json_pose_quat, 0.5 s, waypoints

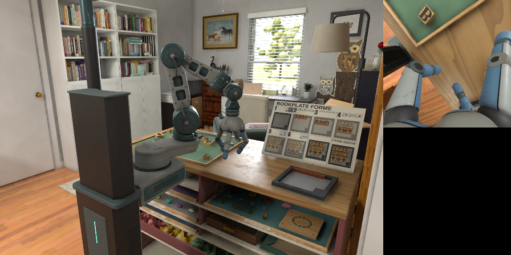R 357 -203 96, 3 1 -100, 26 -96 0, 44, tips 0 -32 157, 124 0 138, 0 32 157, -124 0 138. Base. Camera -655 -725 500, 78 57 -26, 59 -81 -1
{"arm": {"position": [0.357, -0.203, 0.096], "rotation": [0.000, -0.991, -0.134, -0.017], "gripper": 0.044, "thumb": [0.000, -0.032, 0.157], "index": [0.124, 0.000, 0.138], "middle": [0.000, 0.032, 0.157], "ring": [-0.124, 0.000, 0.138]}, "base": [0.000, 0.000, 0.000]}

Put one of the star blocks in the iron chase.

{"arm": {"position": [0.354, -0.174, 0.095], "rotation": [0.002, -0.993, -0.121, -0.015], "index": [0.125, 0.000, 0.138]}}
